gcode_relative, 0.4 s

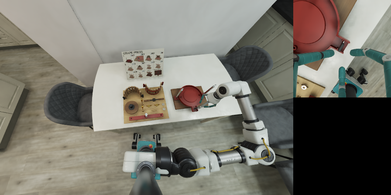R 452 -455 938, -1 1 -100, -99 -16 0, 39, tips 0 -26 199, 23 13 199, -23 13 199. Base. Camera 173 -8 1726, 39 2 -92, 4 -100 -1

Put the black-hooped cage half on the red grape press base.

G91 G1 X-0.5 Y0.4 Z9.0 A0.0 B0.0 C0.0 S39.4
